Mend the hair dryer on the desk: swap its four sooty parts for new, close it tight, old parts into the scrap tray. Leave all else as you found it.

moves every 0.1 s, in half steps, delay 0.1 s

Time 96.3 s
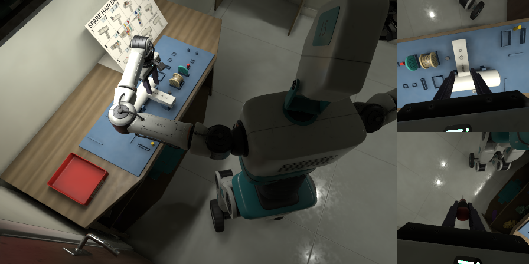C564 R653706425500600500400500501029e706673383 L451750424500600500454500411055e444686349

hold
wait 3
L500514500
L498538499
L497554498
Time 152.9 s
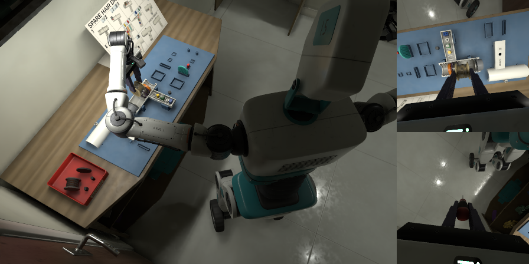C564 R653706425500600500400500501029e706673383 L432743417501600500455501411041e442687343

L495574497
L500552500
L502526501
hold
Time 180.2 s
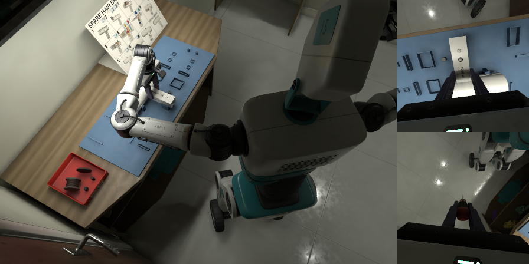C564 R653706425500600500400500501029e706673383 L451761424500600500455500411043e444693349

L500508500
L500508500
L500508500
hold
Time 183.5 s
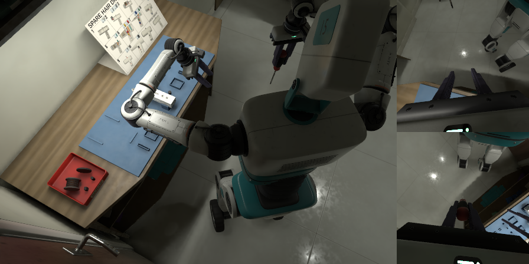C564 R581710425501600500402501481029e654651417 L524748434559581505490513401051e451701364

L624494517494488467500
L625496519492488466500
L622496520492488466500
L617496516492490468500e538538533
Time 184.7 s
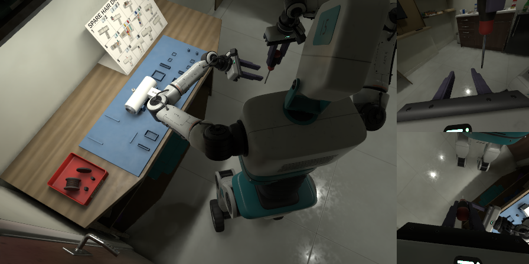C564 R579710425500600500402500480029e653651417 L575745441589545508509500400051e467718377

B503500509
B506500518
B509500528
R497500501 B513500537
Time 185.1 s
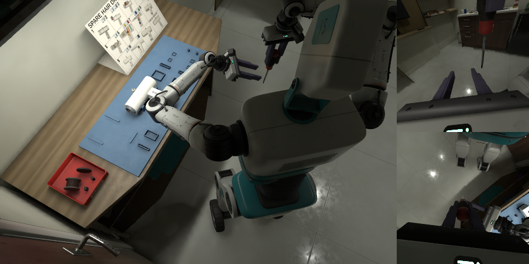C564 R575710427500600500403500476029e648651423 L570745442589545512513500401051e464718374

B516501546
L497500501500498500500 B518501554
L497500501 B520501561
B523501567
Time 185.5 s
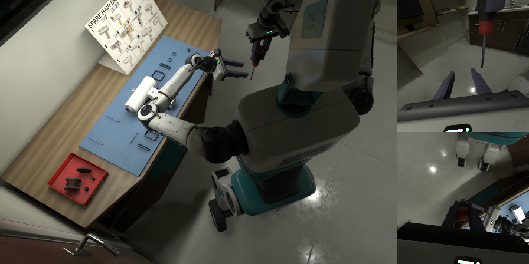C564 R558710432500600500408500462029e629651440 L551745446586545525529500404051e455718362

B525502571
R497500501 B526502575
L498500499 B526502578
B526502580
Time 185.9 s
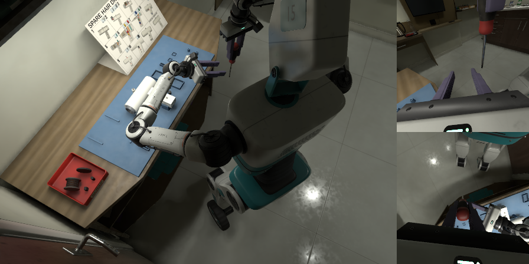C564 R532710435500600500418500442029e598651459 L522746448578545544549500413051e447718344

B527502580
B527502579
R500500500 B526502577
B525502574
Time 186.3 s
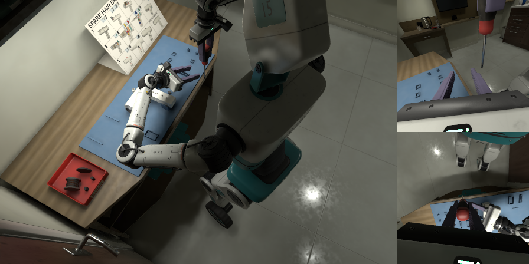C564 R504710431500600500435500424029e563651471 L491746441565545561569500427051e444718322

B523502570
B521501564
B519501557
B517501550
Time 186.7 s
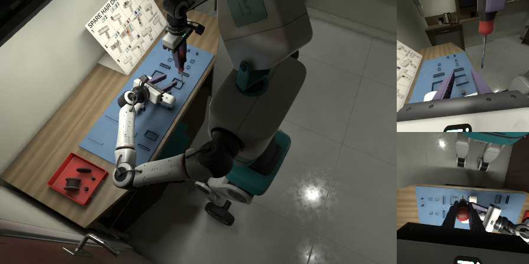C564 R481710423500600501452501412029e532651474 L467746430551545573582500443051e445718305

L502500501 B515500542
R502500501 B512500534
B508500525
B505500515
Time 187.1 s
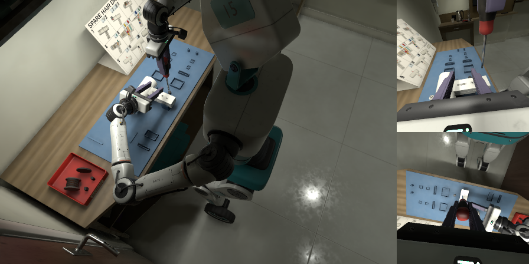C564 R469710416500600500463500407029e515651473 L454746422542545579588500453051e447718296

R503498499 L502498501
hold
L502500501
hold
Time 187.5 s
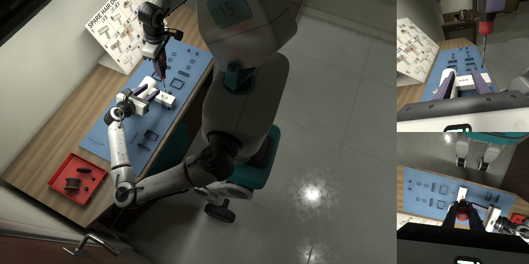C564 R467710415500600500464500407029e514651473 L452745421540545580589500455051e447718295

hold
hold
R500502500 L500502500
R499522502 L498516503
R498542503 L496530507
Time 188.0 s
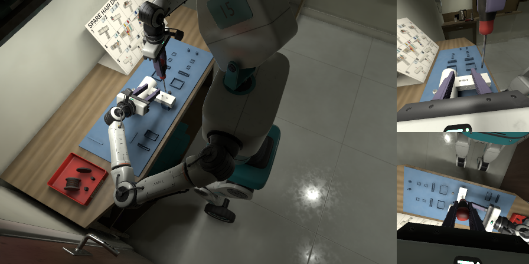C564 R467711415500600500464500407029e514652474 L452746421540545580589500455051e447718295

R495548504 L497524505
R495540504
R499524502 L498500499499500502500
hold
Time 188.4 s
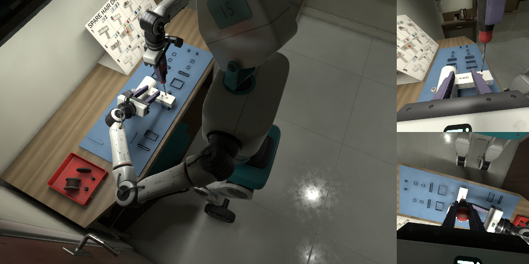C564 R467720416500600500464500407029e512656475 L452750421540545580589500455051e447720296

hold
hold
hold
R501502503498466499500 L500500500500500500460
R501504506498434499500e499516509 L500500500500500500460
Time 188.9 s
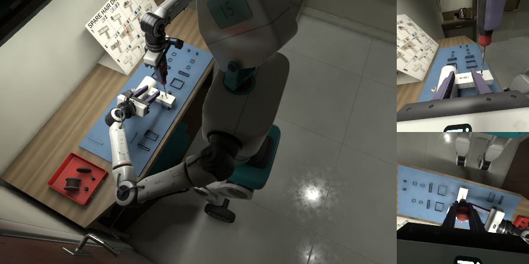C564 R467720416500600500467500406029e512657476 L451750421540546579589500455051e447720296

R502506504500422500500 L500500500500500500460
R500504500500426500500
R500504500500454500500 L500500500500500500461
R500504500 L501502503
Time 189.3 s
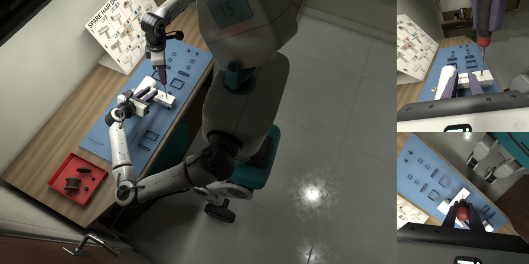C564 R467722417501600500521499402029e511661477 L452750421540546579589500455011e447719296

L503514507
L508528510
R500506500 L508532510
R500510500500508500500 L505528506
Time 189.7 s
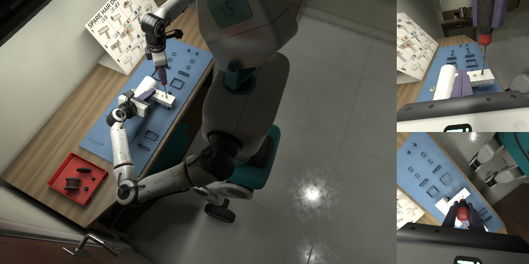C564 R467722417500600500523500403029e511661477 L452754423540546579589500455000e448722298

R500508500500548500500e506488499 L502516504
R500506500500592500500e508478496
R500506500500614500500 L500506500
R497506501500618500500
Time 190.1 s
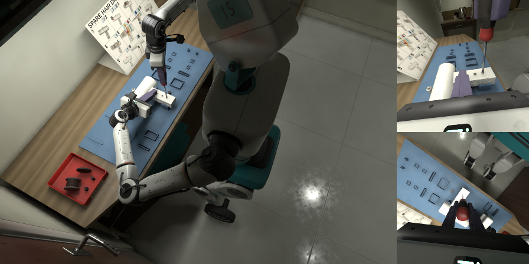C564 R467723416500600500477500403029e513658476 L453756424540545580589500455000e448723299

R497506501500618500500e508474491
R497506501500618500500
R499506502500618500500
R499506502500610500500e510474490
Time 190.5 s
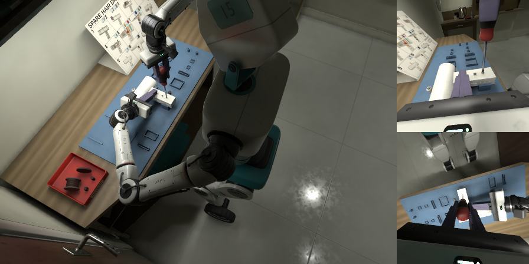C564 R467723416500600499410500456029e514653475 L453756424540545580589500455000e448723298

R499506502500568500500
R499506502502526501500
hold
hold
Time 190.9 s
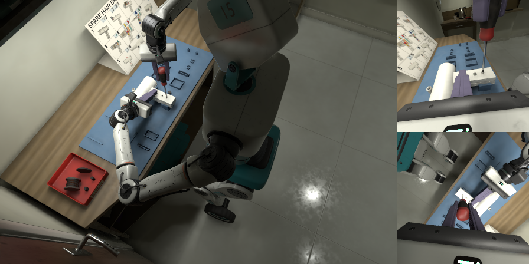C564 R467723416499600499400499496029e515650474 L453756424540545580589500455000e448723298

R498506503500550500500
R498506503500598500500
R499506502501616498500e510468482
R499506502503618499500
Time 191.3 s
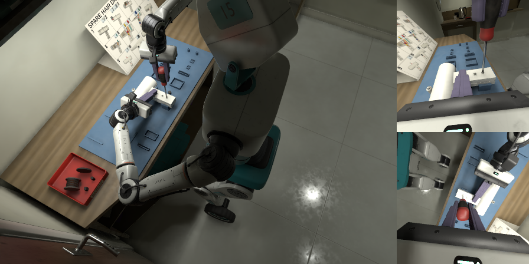C564 R467723416500600499409500541029e517646472 L453756424540545580589500455000e448723298

R499506502503620499500
R499506504501620498500e510466478
R499506504501618498500
R501506503503618499500
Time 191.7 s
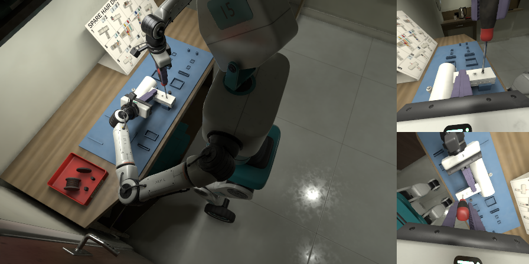C564 R466723416500600499474501597029e519639468 L453756424540545580589500455000e448723298

R501506503503620499500e512462467
R501506503501620498500
R501506503501620498500
R502506501501618498500e513464456
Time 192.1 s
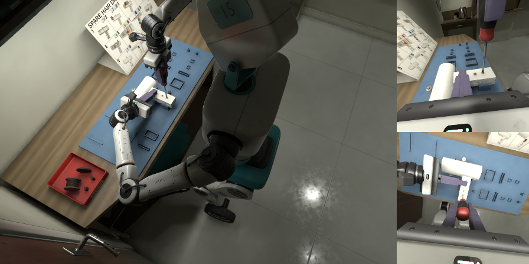C564 R466723417500600500559500581029e522632461 L453756424540545580589500455000e449723298

R502506501501618498500e509474465
R502506501501612498500e502488482
R499506502501570498500
R499506502501526498500
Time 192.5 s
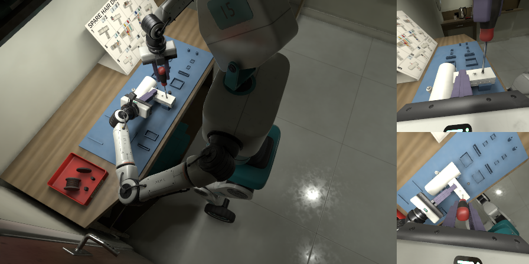C564 R467723417500600500599500512029e524628457 L453756424540545580589500455000e448723298

hold
hold
R502496501
R500488500500492500500
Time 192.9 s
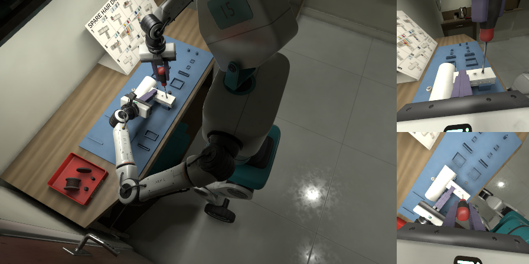C564 R467723417500600500600500507029e524628456 L453756424540545580589500455000e448723298

R500488500500450500500
R498494499500408500500
R497500501500388500500
R497500501500384500500
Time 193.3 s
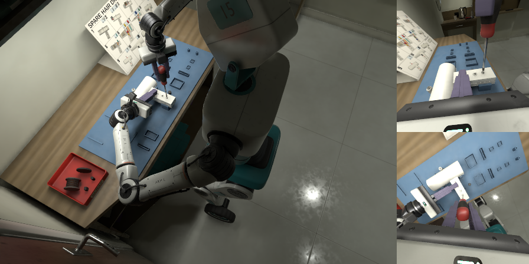C564 R467721417500600500579499561029e522633462 L453756424540545580589500455000e448723298

R498500499500384500500
R498500499500384500500
R498500499500384500500e489530524
R500500500500384500500
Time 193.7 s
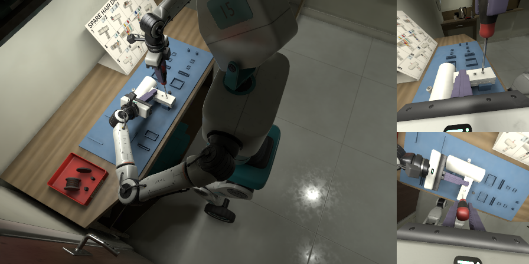C564 R466721416500600501503499600029e519640468 L453756424540545580589500455000e448723298

R501502498500382500500
R501502498500382500500e489530519
R501500498498384499500
R500500500498384499500
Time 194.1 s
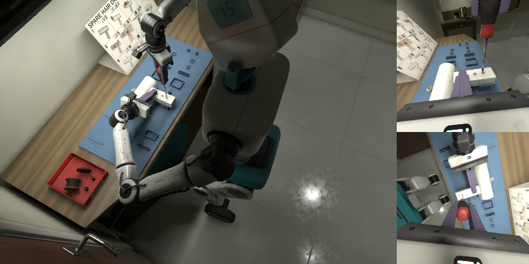C564 R467721416500600500425500566029e516647472 L453756424540545580589500455000e449723298

R500500500500384500500e490528510
R501500498500384500500
R501500498500382500500
R502502501500382500500e492524509
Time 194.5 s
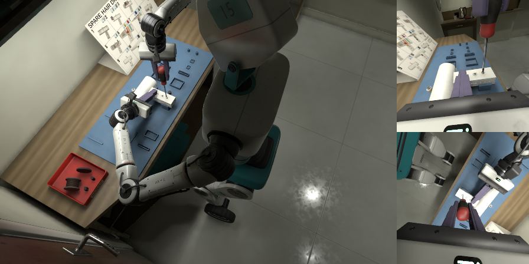C564 R467721416500600499401500483029e514654475 L453756424540545580589500455000e448723298

R501500503500384500500
R500500500500384500500
R499500502502384501500e491522503
R499500502502382501500
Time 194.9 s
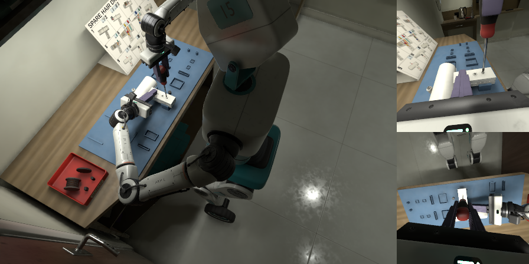C564 R467721416500600500450500413029e512659476 L453756424540545580589500455000e448723298

R502500501500382500500
R502502501500392500500e493520503
R499510502500432500500
R500516500501484498500
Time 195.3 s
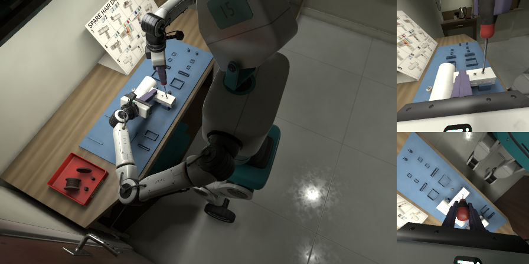C564 R467722416500600499521499402029e510664477 L453756424540545580589500455000e448723298

R498512499500546500500
R499506497500592500500
R498506499500614500500e508478498
R498506499500618500500
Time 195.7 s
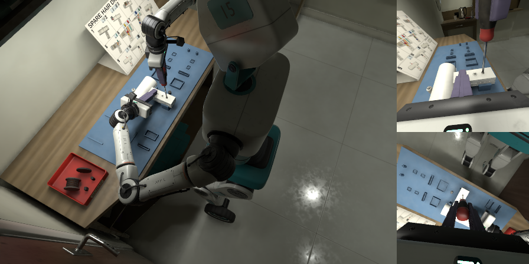C564 R467723416500600500466500406029e511661477 L453756424540545580589500455000e448723298

R498506499500620500500
R497506501499620502500e511478498
R499506502499620502500
R497506501499620502500e512472493
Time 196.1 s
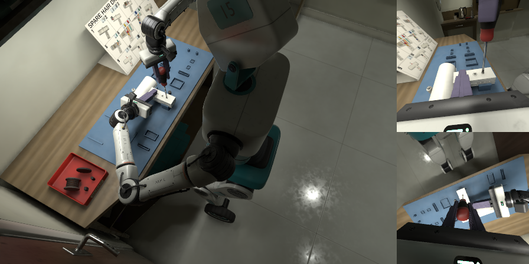C564 R467723416500600500406500467029e513656476 L453756424540545580589500455000e448723298

R497506501500618500500
R497506501500618500500
R499506502500620500500e511472491
R499506502500620500500
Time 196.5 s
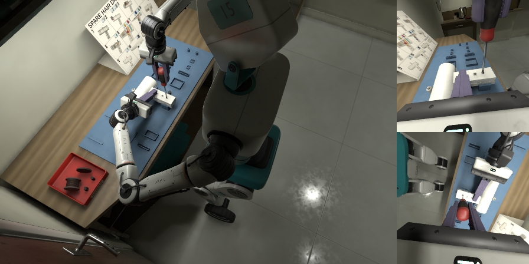C564 R467723416500600500414500552029e515650473 L453756424540545580589500455000e448723298

R499506502500618500500
R499506502500618500500e511468483
R499506502500620500500
R499506502500620500500
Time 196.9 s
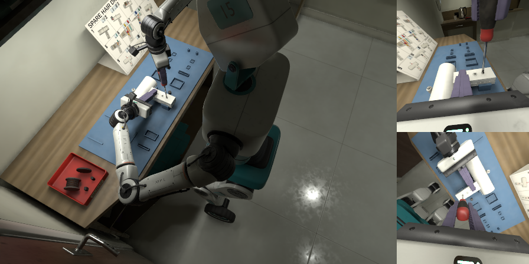C564 R466723416500600500486500599029e517644470 L453756424540545580589500455000e448723298

R499506502500620500500e511466476
R499506502500620500500
R499506502500620500500
R501506503500618500500
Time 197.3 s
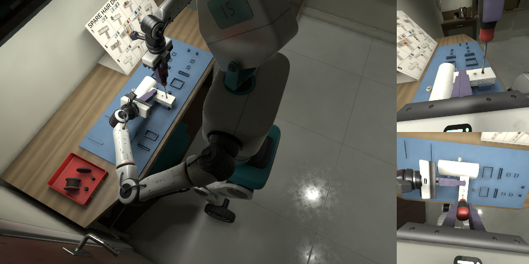C564 R466723416500600500568500573029e520637465 L453756424540545580589500455000e448723298

R502506501500618500500e514464466
R500506500500612500500
R500506500501572498500
hold
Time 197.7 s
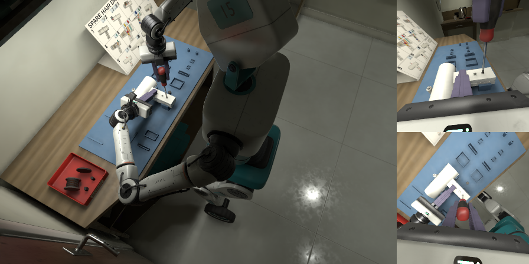C564 R467723416500600500600500509029e522630459 L453756424540545580589500455000e448723299

hold
R499506502500502500500
R500504500
R500496500
R500488500500492500500
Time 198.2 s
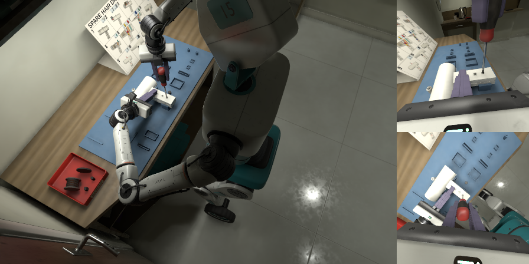C564 R467723416500600501600500507029e523630459 L453756424540545580589500455000e448723298

R499488502500452500500
R499494502500408500500
R497500501500388500500
R498502499500384500500e488532528
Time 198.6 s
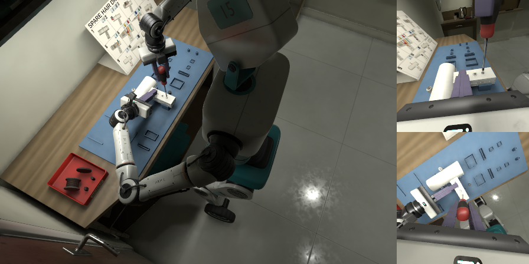C564 R466721417500600501579499561029e521635464 L453756424540545580589500455000e448723298

R498500499500384500500
R500500500500382500500
R500500500498382499500e487532523
R501502498498384499500
